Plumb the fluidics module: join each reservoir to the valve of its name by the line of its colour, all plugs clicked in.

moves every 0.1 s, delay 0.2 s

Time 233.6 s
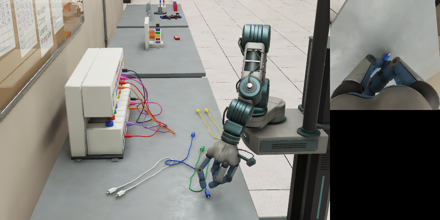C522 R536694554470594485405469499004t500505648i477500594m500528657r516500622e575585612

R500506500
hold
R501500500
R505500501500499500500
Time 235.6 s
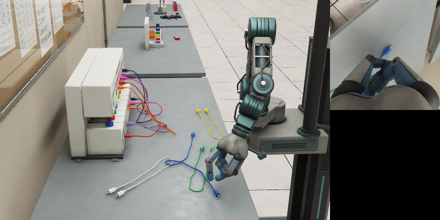C522 R542689561458587474414453481005t500505648i477500594m500529657r516500622e582579623

hold
hold
hold
R500505500r507500486
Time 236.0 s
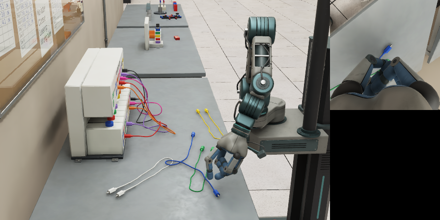C522 R542689562458587474414453481005t500505648i477500594m500529657r516500622e582579624

R500511501500501500500
R500516501
R500519501500501501500
R500518501
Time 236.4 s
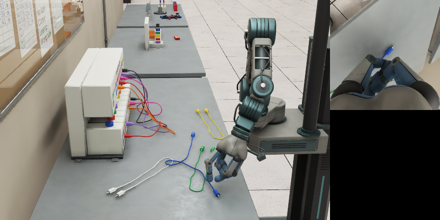C522 R542693562458587475414453481005t500505648i477500594m500529657r516500622e582580620

R500514501
R500509501
R500506500
hold
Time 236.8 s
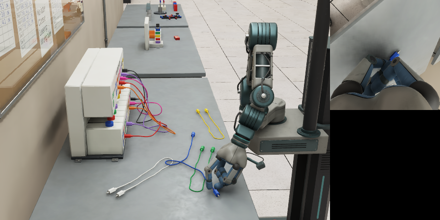C522 R542699562457587475414452482005t500505648i477500594m500529657r516500622e582583614

R500501500
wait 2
Rm500493501
Rm500487496
Rm500484493
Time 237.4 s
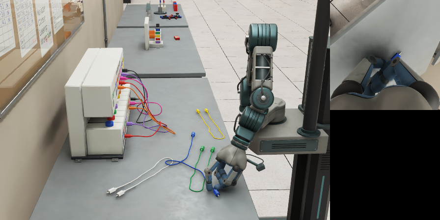C522 R542700562457587475414452482003t500506647i477500594m500527658r516500622e582583614

Rm500484492
Rm500484492
R501501500500500499500
Rm500485492
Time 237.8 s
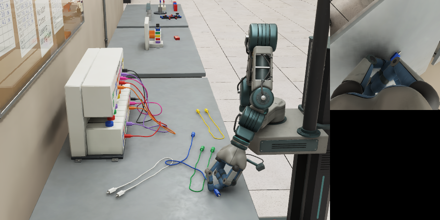C522 R542700562457587475414452482000t500505648i477500594m500521656r516500622e582583614

Rt500501500
hold
Rt500502499
hold
hold
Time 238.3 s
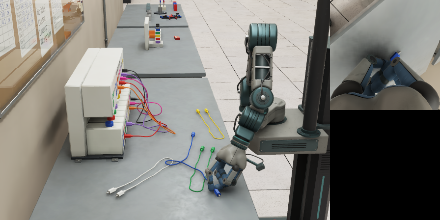C522 R542700562457587475414452482000t500506648i477500594m500521656r516500622e582583614

R501496500
R500491501500501498500
R498486502501504494500t500501499
R496483502502506491500
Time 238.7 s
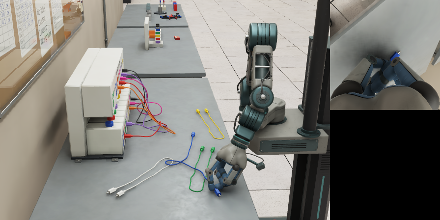C522 R542698562458587475413453482000t500505648i477500594m500521656r516500622e582582616

R495483502503508488500
R495484503504509487500t500502499
R495485504504509486500t500503499
R495486503504509487500t500504499
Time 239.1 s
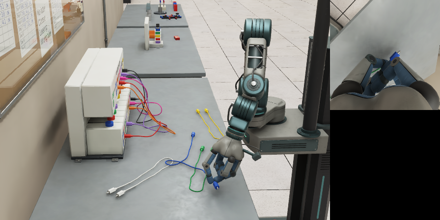C522 R541691564470594483406468491000t500505648i477500594m500520656r516500622e578580623

R496489503504508490500
R498492501503505493500t500504498
R499496500
R499499501500501499500t500504497
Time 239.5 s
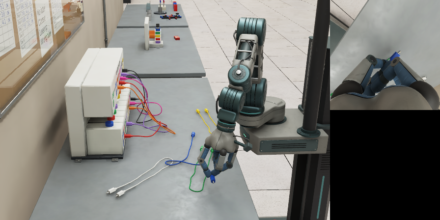C522 R540687565484598491401484501000t500506648i477500594m500521656r516500622e574580624

hold
Rt500503496
hold
Rt500503495
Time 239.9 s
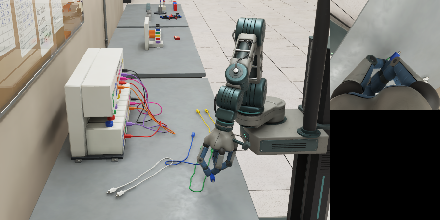C522 R539686565484598491401484502000t500506648i477500594m500521656r516500622e573580625

hold
Rt500505496
Rt500507497
Rt500509498r508500484
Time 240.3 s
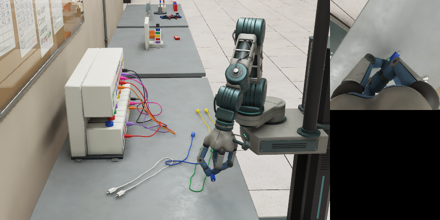C522 R539686565484598491401484501000t500504647i477500594m500519655r516500622e573580625

R498497502500502500500t500509498
R494494506500504500500t500509497
R488489512499509500500t500507496
R482484518499514500500t500505495
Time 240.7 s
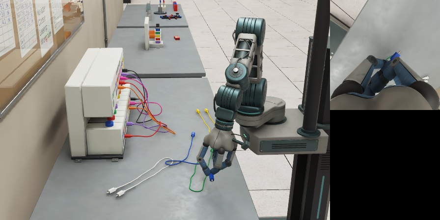C522 R538685566484598491401484504000t500508649i477500594m500522656r516500622e573580626

R477478524498519500500t500505495
R473474528497523500500
R470473531497525501500
R469474531497525501500
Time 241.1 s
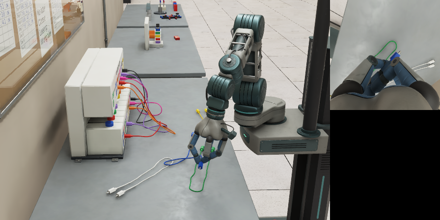C522 R529676576482598492406485531000t500507648i477500594m500522656r516500622e573577635

R468479532497525501500
R466485534497526501500
R465492536496527501500
R465499536496527502500
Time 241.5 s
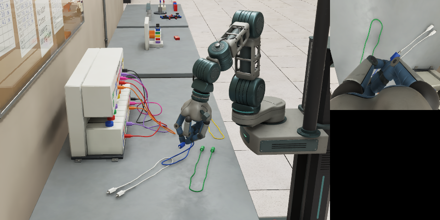C522 R515667590478597495425486565000t500507648i477500594m500522656r516500622e573576643

R465507536496526502500
R466513535495525502500
R467516535495524502500
R467517535495524503500
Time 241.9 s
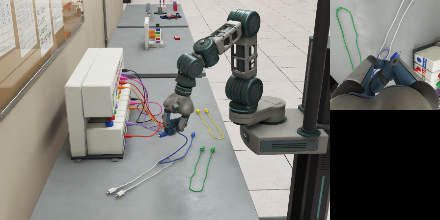C522 R500669606475597498456491589000t500507648i477500594m500522656r516500622e569577647

R468518534495523503500
R468517533495522503500
R471518527496518502500
R475520518497513502500
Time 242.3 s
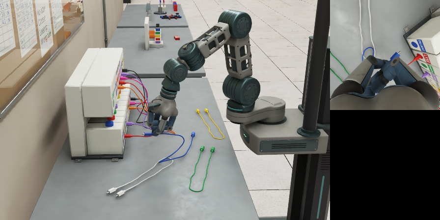C522 R486677621471596500490497599000t500507648i477500594m500522656r516500622e560578648

R479523509498507501500
R481524503
R485518501
R488510499500500501500
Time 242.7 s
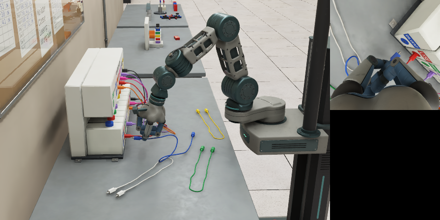C522 R476687626470595501503500600000t500507648i477500594m500522656r516500622e549581647

R493504499
R496501500
hold
hold
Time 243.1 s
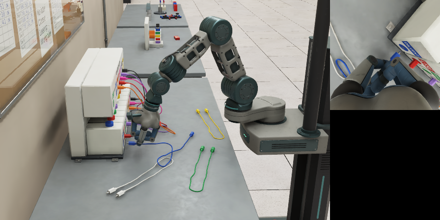C522 R472689626470595501503500600000t500507648i477500594m500522656r516500622e545583646

hold
hold
hold
hold
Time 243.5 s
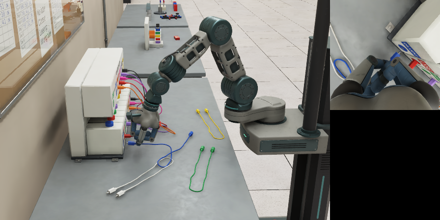C522 R472689626469595501503500600000t500507648i477500594m500522656r516500622e545583646

hold
hold
R497499499500499500500
R494498499500497500500
R493498500
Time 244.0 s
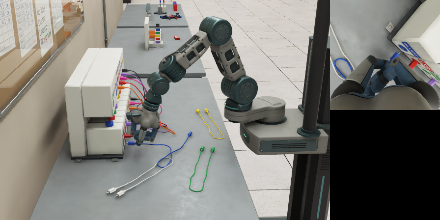C522 R472689626469595501503500600000t500507648i477500594m500522656r516500622e545583646

R494499500
R494498500
R493497500
R491497500
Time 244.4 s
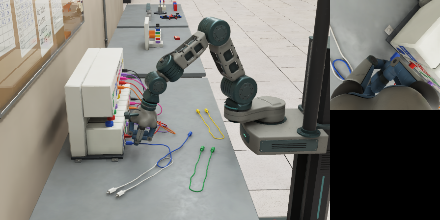C522 R469689626470595500500500600000t500507648i477500594m500522656r516500622e543584646

R489497500
R487498501
R486498501
hold
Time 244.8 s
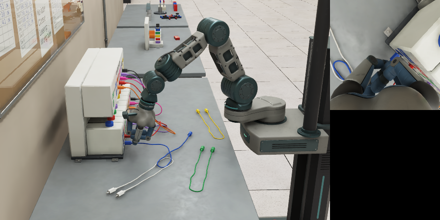C522 R468688625471596500500500600000t500507648i477500594m500521656r516500622e542584645

hold
R494499502499501502500
R497499501499502502500
R500500501499502502500
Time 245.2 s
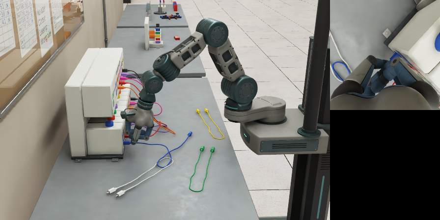C522 R467688626471596500500500600000t500507648i477500594m500522656r516500622e542584646

R502500500
hold
hold
hold
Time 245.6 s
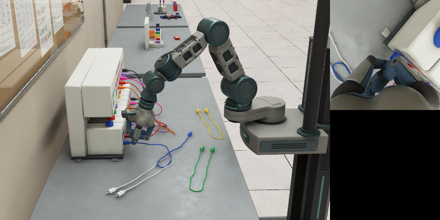C522 R467688626469595500503501600000t500507648i477500594m500522656r516500622e543584646

hold
R501500500
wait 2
Rt500499500m500507502
hold
Rt500499499m500506501
hold
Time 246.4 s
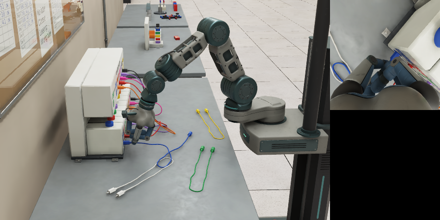C522 R468688626469595500503501600000t500506648i477500594m500525657r516500622e543584646

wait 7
R500500501
hold
hold
hold
R503494500
R508488501
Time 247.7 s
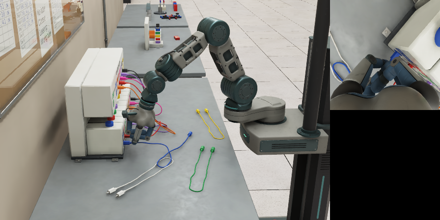C522 R468688626469595500503501600004t500505648i477500594m500528657r516500622e543584646

R517484501
R525483501501498499500
R534484500503491498500
R540487500505482496500
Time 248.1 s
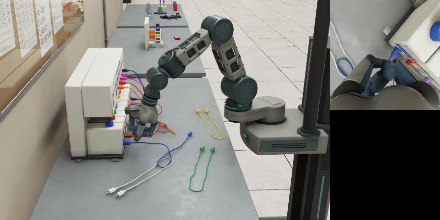C522 R473683626469595500502501600004t500505648i477500594m500528657r516500622e551580648

R538493501508472494500
R533498502510464492500
R531500501510460492500
R531500501508459492500
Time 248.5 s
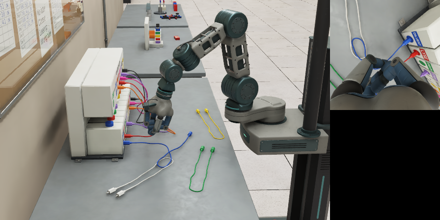C522 R489678626474597500471493595004t500505648i477500594m500528657r516500622e562577652

R531500502507459492500
R530500501506459491500
R530500501505459492500
R530500501503459492500
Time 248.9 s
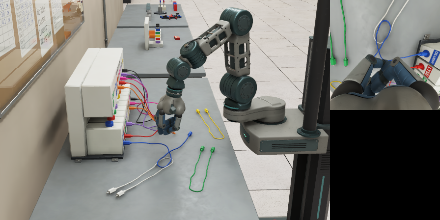C522 R503678627486599499420489560004t500505648i477500594m500528657r516500622e566576657

R530500501502459492500
R530500501501459492500e502499515
R528500503500459492500
R525501507499459492500
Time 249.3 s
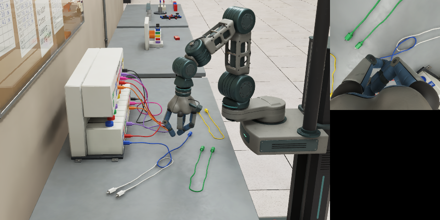C522 R516678627498600498400498502004t500505648i477500594m500528657r516500622e569576663

R520502511497459492500
R515502515496459492500
R510502520495459493500
R506502524494459493500
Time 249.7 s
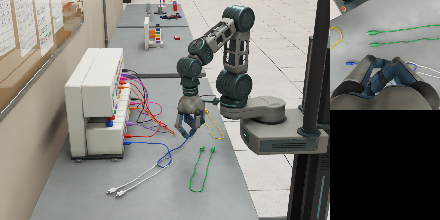C522 R527679630510599498418507443004t500505648i477500594m500528657r516500622e568576670

R502503527492459492500
R499504530491460492500
R498504532490460493500
R498503532489460493500
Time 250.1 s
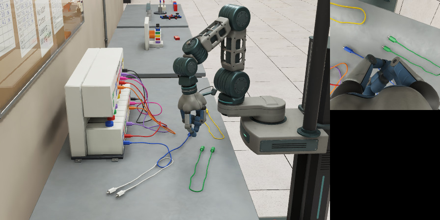C522 R529680641522598498467505406004t500505648i477500594m500528657r516500622e564576676

R498503532488460493500
R497504531487461494500
R497504531485462494500
R495504529484462493500
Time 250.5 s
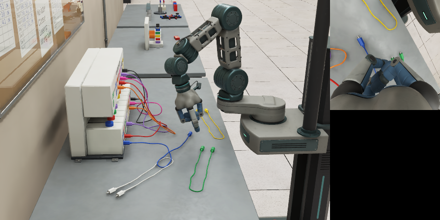C522 R529681655533594497525489404004t500505648i477500594m500528657r516500622e557577684

R488503522483462493500
R482503513483463494500
R479506506485468495500
R481510501487476496500
